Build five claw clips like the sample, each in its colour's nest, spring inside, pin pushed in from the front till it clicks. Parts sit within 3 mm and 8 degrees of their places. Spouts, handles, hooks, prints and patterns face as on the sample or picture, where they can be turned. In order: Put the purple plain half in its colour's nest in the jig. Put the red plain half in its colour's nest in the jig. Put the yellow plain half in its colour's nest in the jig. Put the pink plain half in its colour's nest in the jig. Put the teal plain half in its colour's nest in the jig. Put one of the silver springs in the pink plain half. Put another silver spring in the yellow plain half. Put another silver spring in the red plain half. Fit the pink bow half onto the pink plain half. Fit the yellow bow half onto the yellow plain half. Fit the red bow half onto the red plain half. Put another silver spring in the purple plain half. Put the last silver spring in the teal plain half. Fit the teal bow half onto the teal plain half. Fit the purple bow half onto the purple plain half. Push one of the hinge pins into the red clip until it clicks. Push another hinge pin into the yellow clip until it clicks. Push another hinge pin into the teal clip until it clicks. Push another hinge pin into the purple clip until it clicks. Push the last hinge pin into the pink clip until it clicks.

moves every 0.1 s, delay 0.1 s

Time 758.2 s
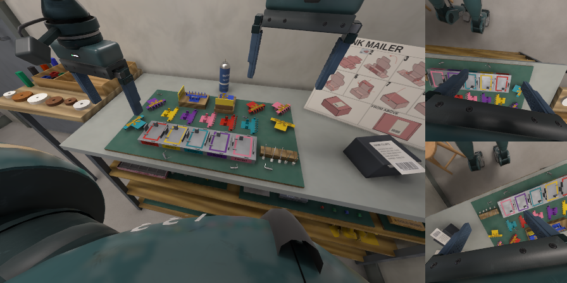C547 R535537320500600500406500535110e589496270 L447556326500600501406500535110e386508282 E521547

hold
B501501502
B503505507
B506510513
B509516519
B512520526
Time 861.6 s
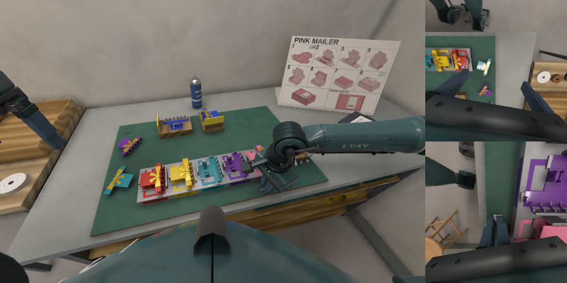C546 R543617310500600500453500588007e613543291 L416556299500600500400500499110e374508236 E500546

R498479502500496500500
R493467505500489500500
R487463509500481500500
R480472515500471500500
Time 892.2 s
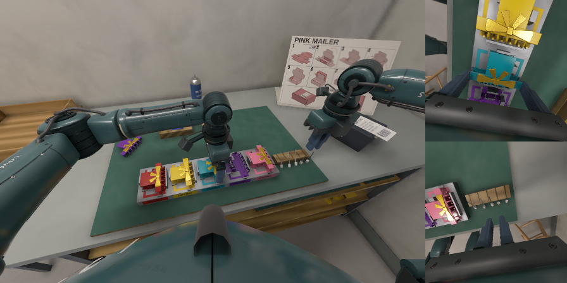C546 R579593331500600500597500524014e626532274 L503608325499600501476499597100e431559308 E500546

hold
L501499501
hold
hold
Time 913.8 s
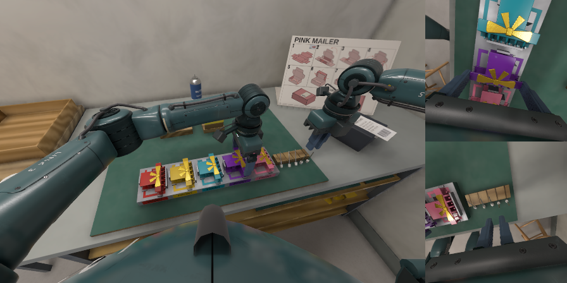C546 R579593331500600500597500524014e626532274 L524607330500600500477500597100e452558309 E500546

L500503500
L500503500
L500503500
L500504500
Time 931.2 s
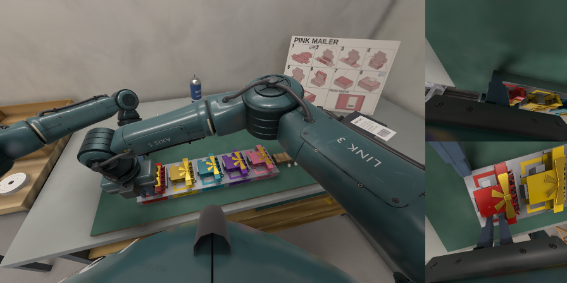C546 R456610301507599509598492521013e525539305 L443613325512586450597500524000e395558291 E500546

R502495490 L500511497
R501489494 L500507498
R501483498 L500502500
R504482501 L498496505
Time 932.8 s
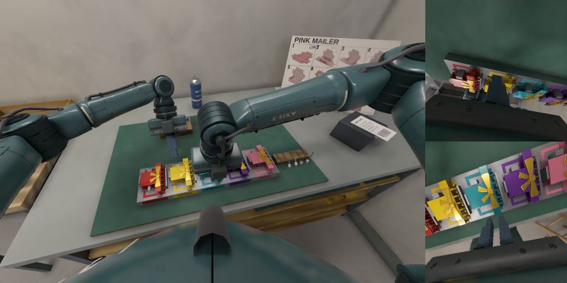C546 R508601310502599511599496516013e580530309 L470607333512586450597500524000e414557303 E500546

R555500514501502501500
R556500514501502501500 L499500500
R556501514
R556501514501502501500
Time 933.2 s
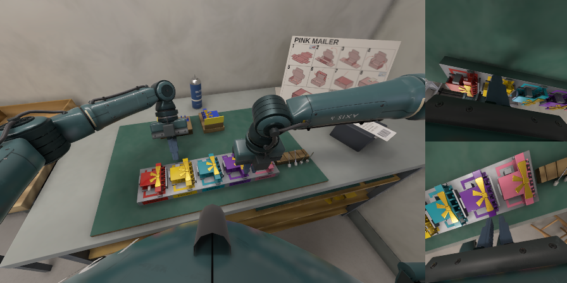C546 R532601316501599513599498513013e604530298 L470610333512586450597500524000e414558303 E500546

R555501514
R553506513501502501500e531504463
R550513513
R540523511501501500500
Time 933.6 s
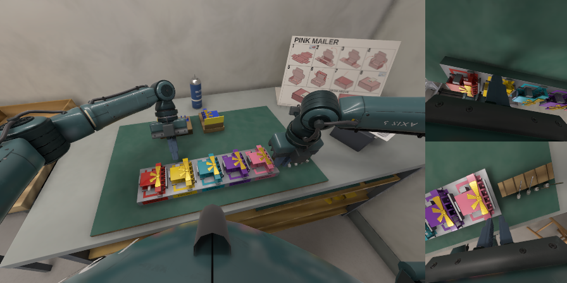C546 R559603323499599514599500510013e624533277 L470610333512586450597500524000e414558303 E500546

R529530507
R516526504
R506517502
R502509500
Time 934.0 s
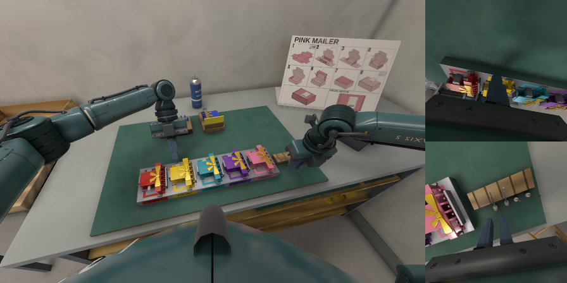C546 R570613326499599514600500510013e627538274 L470609333512586450597500524000e414558303 E500546

R500503500
hold
hold
R500500500
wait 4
R500501499
hold
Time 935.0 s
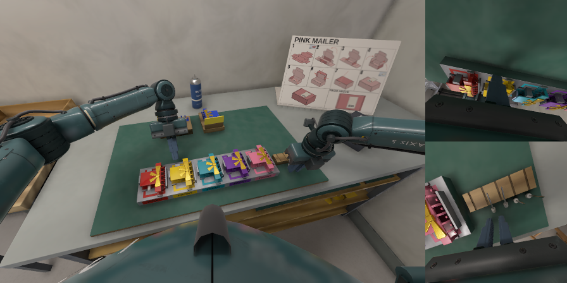C546 R570615326499599515600500509013e627538274 L470610333512586450597500524000e414558303 E500546

hold
hold
R500501502501501501500
R500503504501501502500
R500504506
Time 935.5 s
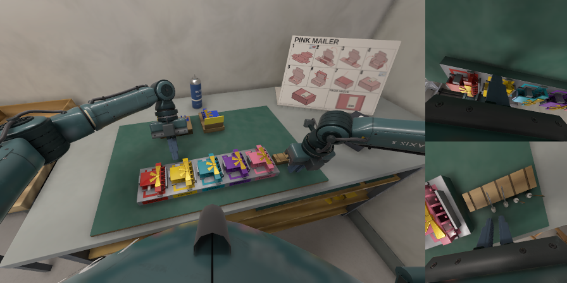C546 R570615326499599515600500509013e627538274 L470610333512586450597500524000e414558303 E500546

R499504507
R499504507
R499503506
R500502504
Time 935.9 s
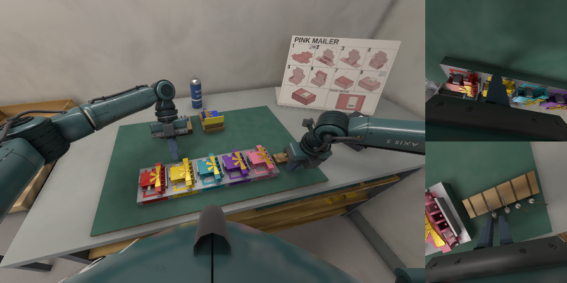C546 R570617329497599515600501509013e626539275 L470610333512586450597500524000e414558303 E500546

R500502502
R500501501
hold
R500500501500500500487
hold
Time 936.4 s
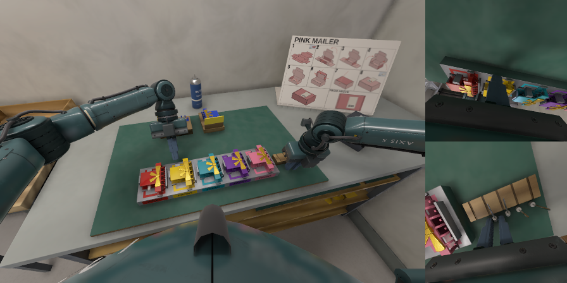C546 R569618330497599515600501509013e625539276 L470610333512586450597500524000e414558303 E500546

hold
hold
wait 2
R500499498499499499500
R500497495497498499500
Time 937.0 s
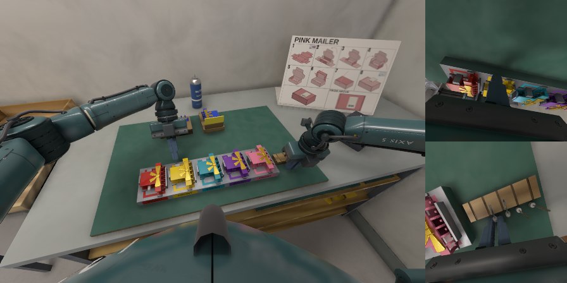C546 R569618330498599515600501509008e625539276 L470610333512586450597500524000e414558303 E500546

R500497491493497499500
R501498487488496498500
R502499484482495497500
R502499483478495496500
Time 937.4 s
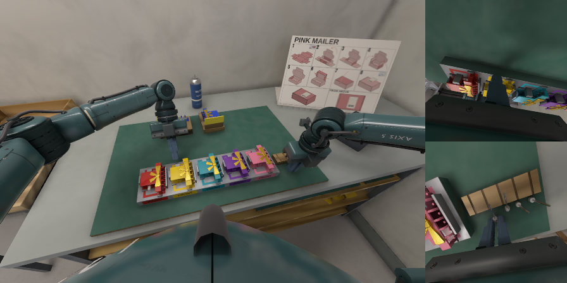C546 R570616326500600502599500514008e623538279 L470610333512586450597500524000e414558303 E500546

R501500483475495496500e480496525
R501501485473495495500e476499528 Le501498501
R501500488474496494500
R500501490477497495500
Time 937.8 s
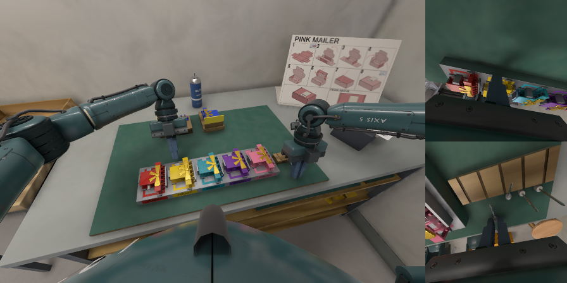C546 R570616319506595469598500521008e617537287 L470609333512586450597500524000e414558303 E500546

R501501494483498496500
R501500498490499497510
R500500499495500498506
hold
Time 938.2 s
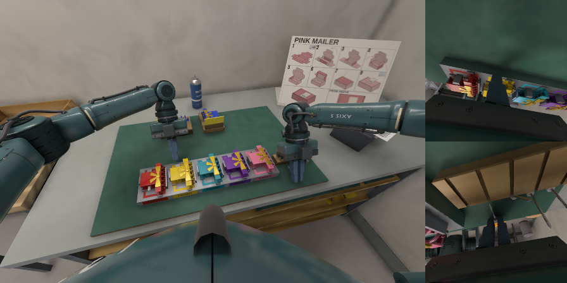C546 R571617317513583446597500524008e608541295 L470610333512586450597500524000e414558303 E500546

hold
R500500500501500501500
R500500500505500501500
R501499500509500502500
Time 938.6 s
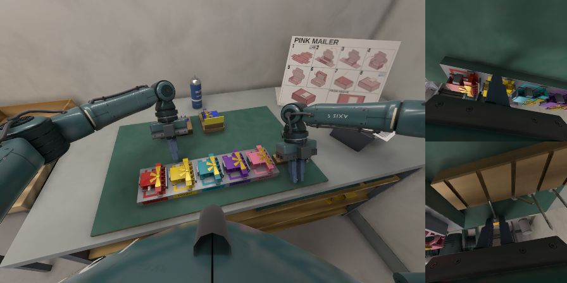C546 R570617317513583445597500524014e609541295 L470610333512586450597500524000e414558303 E500546

R501498500515500504500
R500498500521500505500
R500499500524500506500
R500500500525500506500
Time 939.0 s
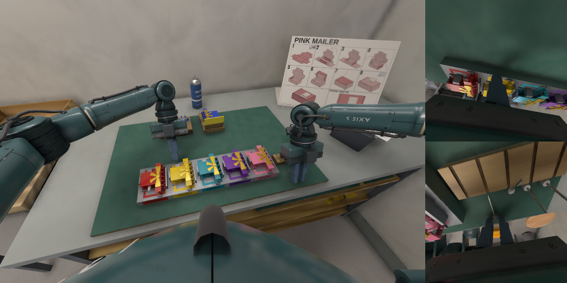C546 R571616316509593464597500524014e616538288 L470610333512586450597500524000e414558303 E500546

R499501500521500506500
R499501500516500505500
R500501500511500503500
R500501500506500501500
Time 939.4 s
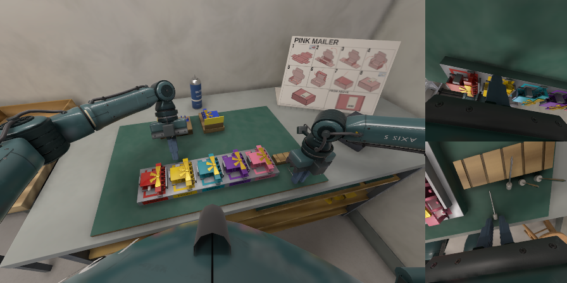C546 R570617317500600497597500524014e627538274 L470610333512586450597500524000e414558303 E500546

hold
hold
hold
R500501501500502500500
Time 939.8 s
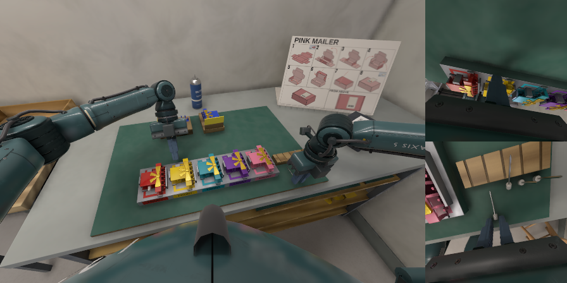C546 R570617317500600500597500524014e627539273 L470610333512586450597500524000e414558303 E500546

R500502502500503500500
R500503501
R500504500
hold
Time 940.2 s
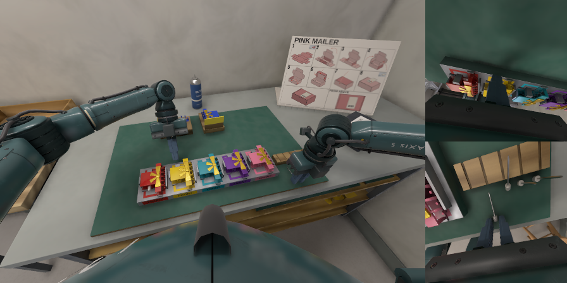C546 R570618317500600500598500521014e627539274 L470610333512586450597500524000e414558303 E500546

hold
R500500500500500500486
hold
hold
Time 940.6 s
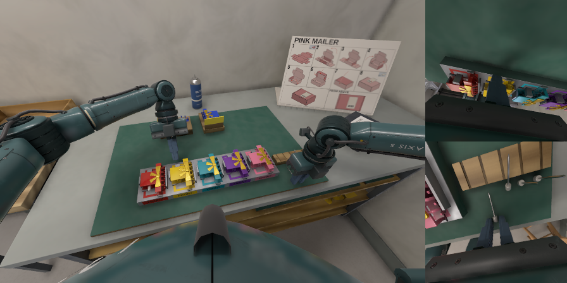C546 R570618317500600500598500521009e627539274 L470610333512586450597500524000e414558303 E500546

hold
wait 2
R499492500
R496481499e500491499
R487469497e497486503
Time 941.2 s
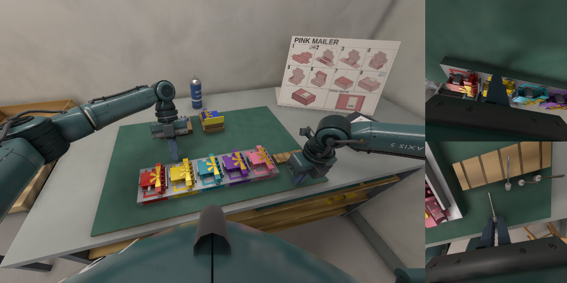C546 R570616317500600500598500521008e627537273 L470610333512586450597500524000e414558303 E500546

R477462495
R464467492501500499500
R453477489
R447489488501499499500
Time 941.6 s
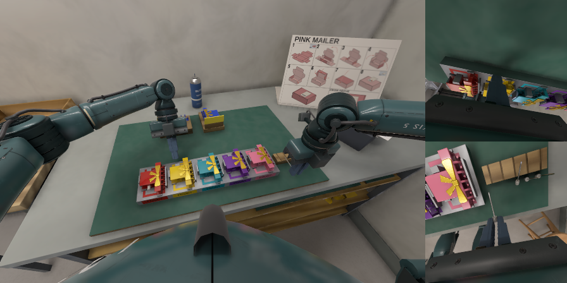C546 R558601314501600502598499521008e621530281 L470609333512586451597500524000e414557303 E500546

R444497487501499499500
R444500487502499499500e455491541
R444500487e449492538
R444501487501500500500e446496534
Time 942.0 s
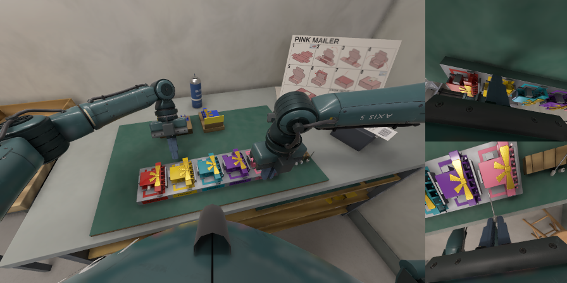C546 R537599309503600504597496522008e607528295 L470609333512586450597500524000e414558303 E500546

R444501487501500499500e443499530 L500501500
R444500487502499499500e440498524 L500504499
R444500486502499500500e440499518 L501507497
R444500487502499500500e438499512 L501507497
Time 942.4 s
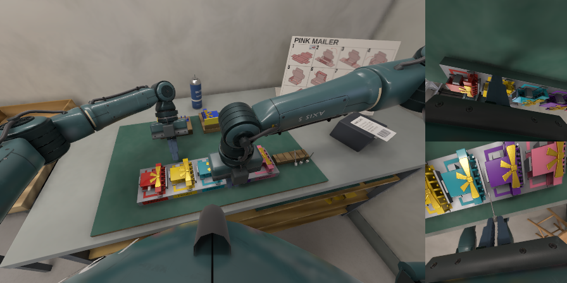C546 R513600303505600506597494523008e582527308 L470611332512586450597500524000e414558303 E500546

R446500487502499499500 L501506498
R452502488 L500507498
R460505490501500500500 L500506499
R472514494 L500509498
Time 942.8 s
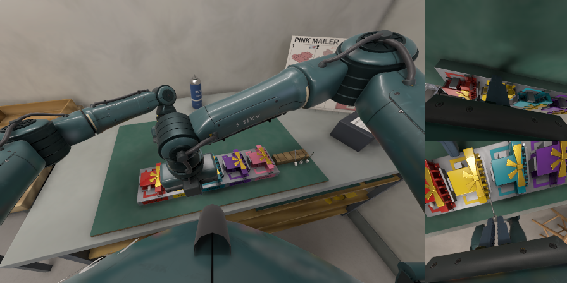C546 R490600298507599508597492524008e556527311 L470613332513586451597500524000e414559302 E500546

R484522497 L500511497
R493521500 L500512497
R498516501
R500510501
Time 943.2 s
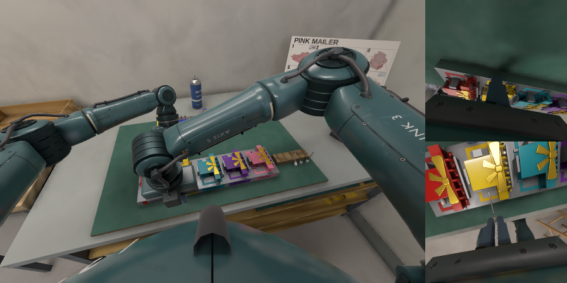C546 R481608296506599509597492523008e546532311 L470613332513586450597500524000e414560303 E500546

R500505501
hold
hold
hold
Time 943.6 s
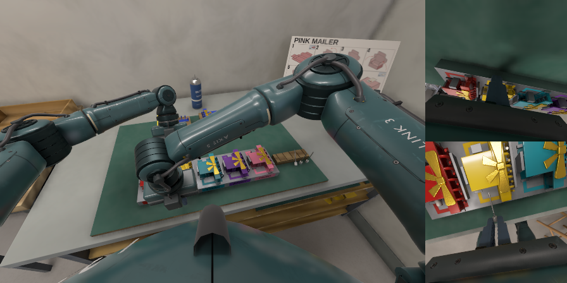C546 R481610296506599509597492523008e546534311 L470613332512586450597500524000e414560303 E500546

hold
hold
R500500502
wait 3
R500500501500499499500
R499500502501499499500
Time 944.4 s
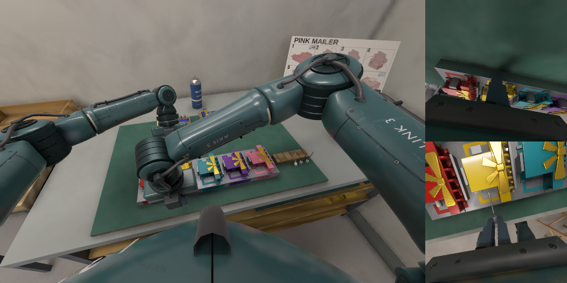C546 R481610296507599509597492524008e546533311 L470613332512586450597500524000e414560303 E500546

R498500503
R499500504
R499500505
R499501506
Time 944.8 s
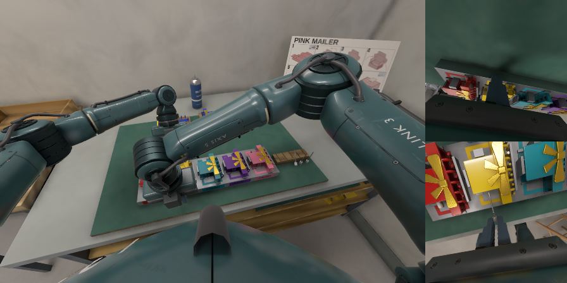C546 R480610297507599510597491524008e545533311 L470613332512586450597500524000e414560303 E500546

R498501507
R498500507
R499500506
R499500506
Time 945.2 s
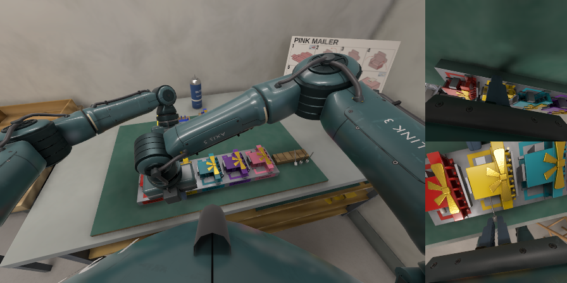C546 R480610300507599510597491524008e546533311 L470613332512586450597500524000e414560303 E500546

R498500507
hold
R499501502
hold
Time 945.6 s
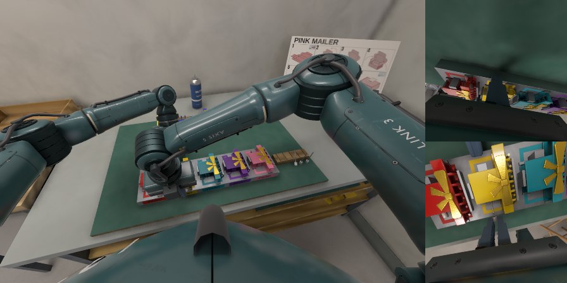C546 R479610301507599510597491524008e546534311 L470613332512586450597500524000e414560303 E500546

hold
R500500502
R499500506
R498500510
R498500511
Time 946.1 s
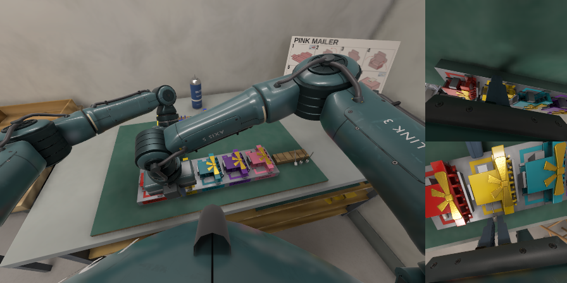C546 R479610302507599510597491524008e546534311 L470613332512586450597500524000e414560303 E500546

R498501510
R498501510501500500500
R497501512
R497501513 L501512497499500500500
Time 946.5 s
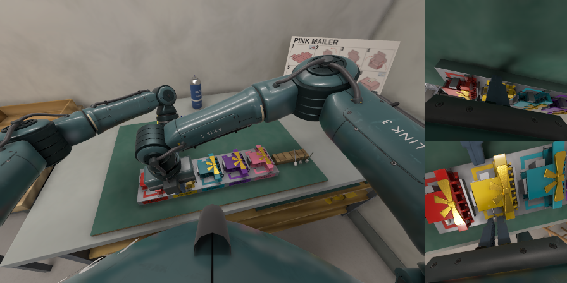C546 R479610305507599509597491524008e545534311 L470613332512586451597500524000e414560303 E500546

R497501512
R497501512
R497501512
R497501513
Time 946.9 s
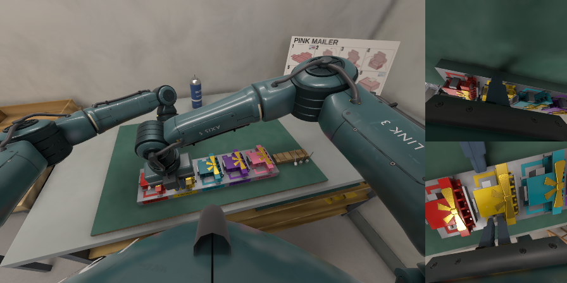C546 R478610308508599509597490524008e545535311 L470613332512586450597500524000e415560303 E500546

R497501512
hold
R498501510
hold
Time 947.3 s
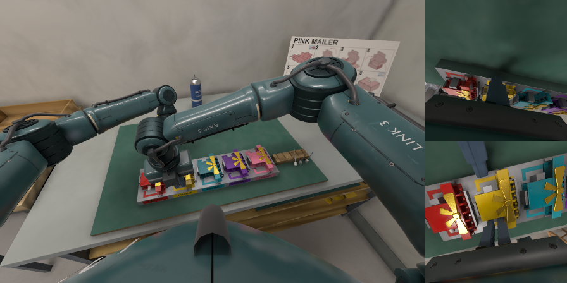C546 R477610309508599508597490524008e545535311 L470613332512586450597500524000e415560303 E500546

hold
R499501506
R499501503
R500501501
R500501499501500500510
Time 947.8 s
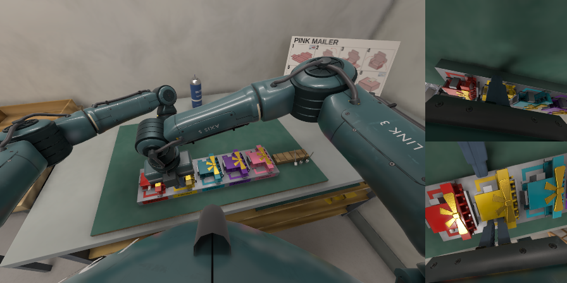C546 R478610309507599510597491524008e545535311 L470613332512586450597500524000e415560303 E500546

R500501498500500500505 L500512497
R499501498
R499501497
R500500496
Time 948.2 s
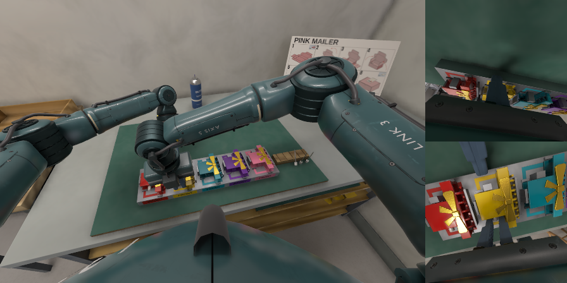C546 R478610308507599510597491524013e545535311 L470613332512585450597500524000e415560303 E500546

R501500494
R501499492
R501497489
R502495489 L500511497
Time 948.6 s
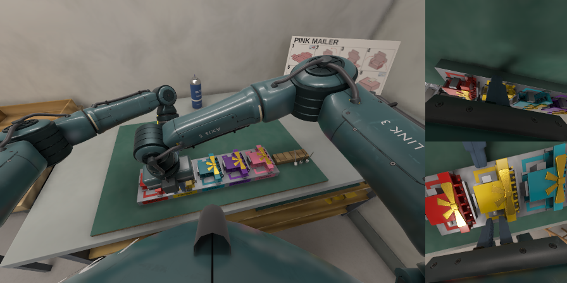C546 R478610305507599510597491524013e545534311 L470613332512586450597500524000e415560303 E500546

R501488493 L500507498
R501481499500500500500 L500502500
R506478502 L498496505
R513479504 L498491511
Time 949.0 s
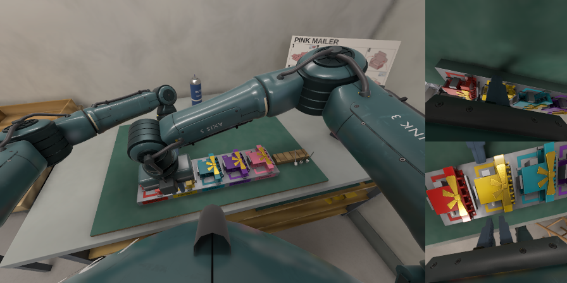C546 R479604302507599510597491524013e546531310 L470613332512585449597500524000e415560303 E500546

R525487506500500501500 L504489511
R536495510 L511490508
R547500513501501501500 L518493507
R554501514501501501500 L523496506
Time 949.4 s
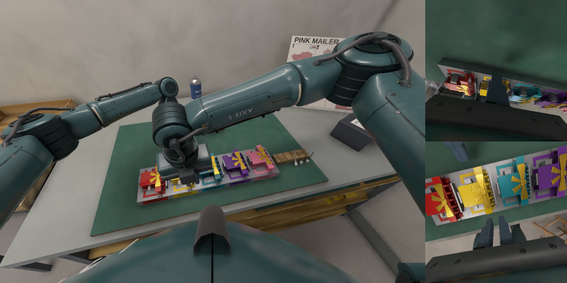C546 R494599306505599511597492524013e563527311 L474608336512586450597500524000e420557305 E500546

R557501514501501502500 L524500504
R557501515e561497484 L523503501e518498505
R556500515500501501500e559497479 L518505498
R557500515500501501500e558501474 L512505497
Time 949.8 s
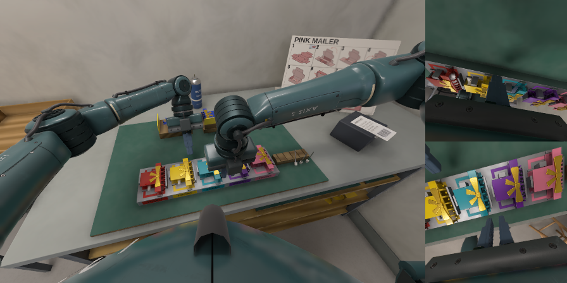C546 R516599312503599512597494523013e583526307 L483609337512586450597500524000e427557307 E500546

R557501515501501501500e557504469 L506503497
R557501515501501501500e552505465
R557500515501501501500e548506461
R557501515501501501500e541507460
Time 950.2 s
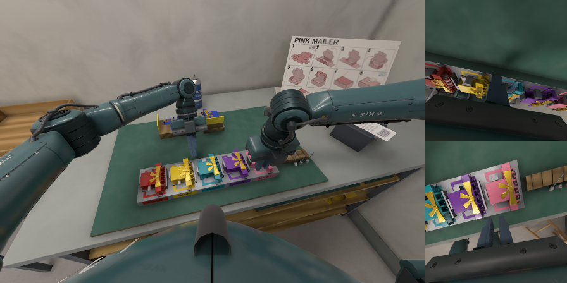C546 R544599319500599513598497521013e613528289 L485610336512586450597500524000e429557308 E500546

R557508515501501501500e536511460
R556517514501501501500e529514463
R550527513501500501500e521514470 L500501500
R542533511501500501500
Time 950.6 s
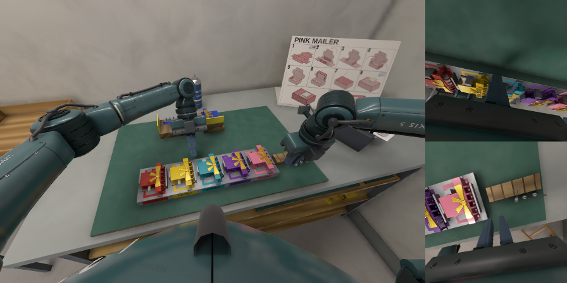C546 R567606326498599514598499520013e626533274 L485609336512586450597500524000e429557308 E500546

R530528508
R518518504
R508509502
R503504501
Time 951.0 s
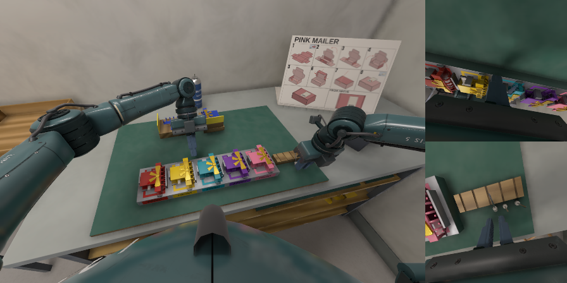C546 R576614328497599515598500520013e629536270 L485609336512586450597500524000e429557308 E500546

L500500500
R499500500
hold
hold
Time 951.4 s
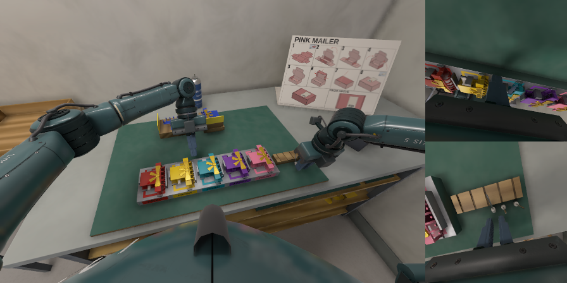C546 R577615328498599515598499520013e629537270 L485609336512586450597500524000e429557308 E500546

hold
hold
hold
R500500499
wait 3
R499502501502500502500
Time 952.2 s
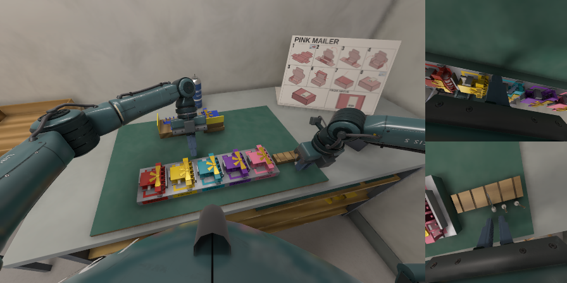C546 R577614328498599515598499520013e629537270 L485609336512586450597500524000e429557308 E500546

R499504503504500503500
R499505505504500502500
R499504507
R498504507
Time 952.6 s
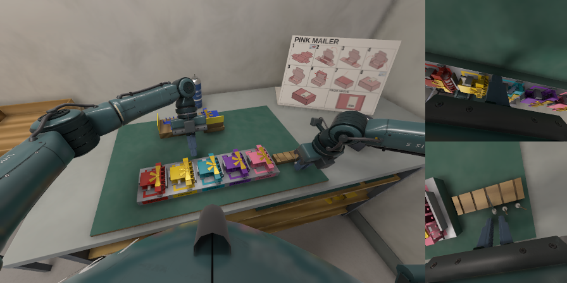C546 R576616329495598519598501520013e629538269 L485609336512586450597500524000e429557308 E500546

R498503506
R499502504
R500501503
hold
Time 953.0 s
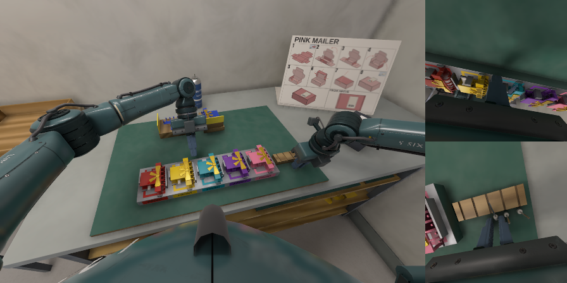C546 R576617332495598519598501520013e628538271 L485609336512586450597500524000e429557308 E500546

hold
R500500500500500500487
hold
hold
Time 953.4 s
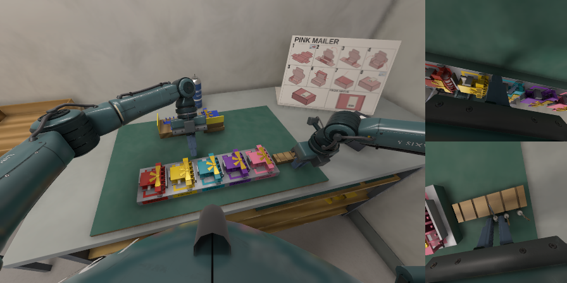C546 R576617332495598519598501520008e628538271 L485609336512586450597500524000e429557308 E500546

hold
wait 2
R500499497499500499500
R500498494497500498500
R499497490493499497500
